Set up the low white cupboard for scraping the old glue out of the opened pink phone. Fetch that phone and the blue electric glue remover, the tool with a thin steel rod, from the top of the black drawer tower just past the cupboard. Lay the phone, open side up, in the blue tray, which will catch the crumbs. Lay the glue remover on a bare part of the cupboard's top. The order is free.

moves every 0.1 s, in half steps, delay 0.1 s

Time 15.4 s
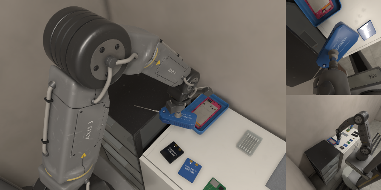C553 R525666352500600500539500408000e478553314

R584526450500520500500e545524512
R582532449499520498500
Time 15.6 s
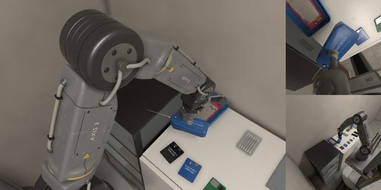C553 R534669346499600500532500405000e483556316

R582536449499518498500
R578538451500516500500
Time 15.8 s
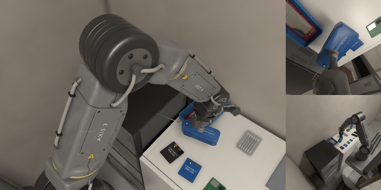C553 R543673340500600500525500403000e489559316

R573536455500514500500
R566532459500510500500
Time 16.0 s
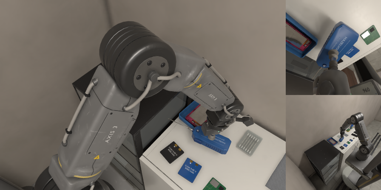C553 R551677335499600500520500402000e496563316

R549524469499506498500
R532516480
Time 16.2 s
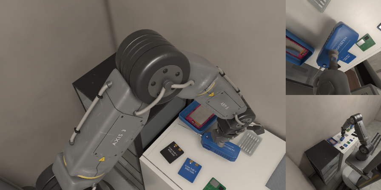C553 R557681332500600500517500402000e500567316

R515506491
R505500497502500499500
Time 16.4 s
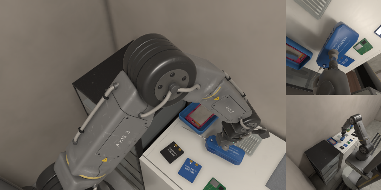C553 R560682330500600499517499401000e502568316

hold
hold
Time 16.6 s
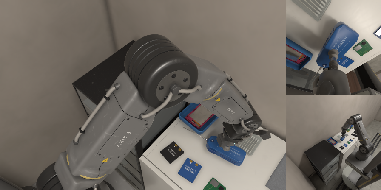C553 R559682330500600500517500401000e502568315

R498514501
R498528501
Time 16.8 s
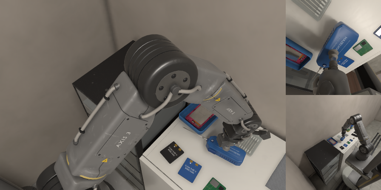C553 R559683330500600500517500401000e503568315

R500534500
R501534497500498500500
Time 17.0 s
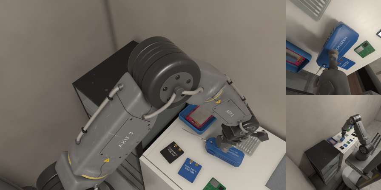C553 R559687331500600500517500402000e504570316

R499530498
R500524500
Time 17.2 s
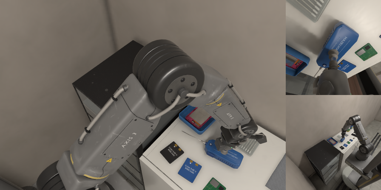C553 R559690330500600500518500402000e506573317

R500518500
R500510500
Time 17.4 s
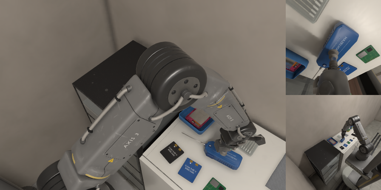C553 R559693330500600500518500402000e507574317

R498504501
hold
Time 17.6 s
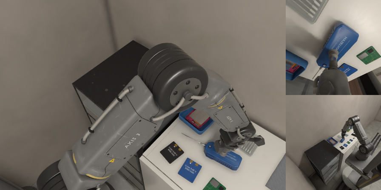C553 R559693330500600500518500402000e507574317

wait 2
R500502500
R500506500
hold
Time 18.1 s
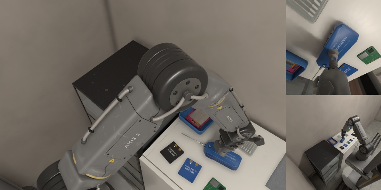C553 R559693330500600500518500402000e508574317

hold
R500504500500500500530
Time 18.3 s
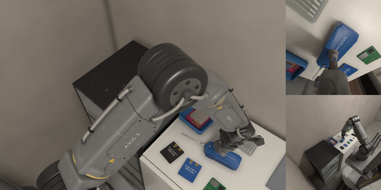C553 R559693330500600500518500402000e508574317

R500502500
R500498500
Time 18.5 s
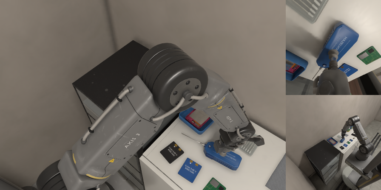C553 R559693330500600500518500402000e508574317

R500494500
R499484498
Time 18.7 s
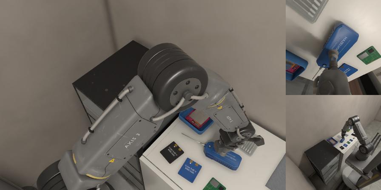C553 R559693330500600500518500402040e507574317

R499472498
R500452500
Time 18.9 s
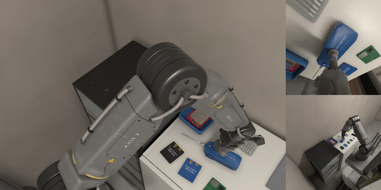C553 R559691330500600500518500402040e506572316

R497434499
R486416492
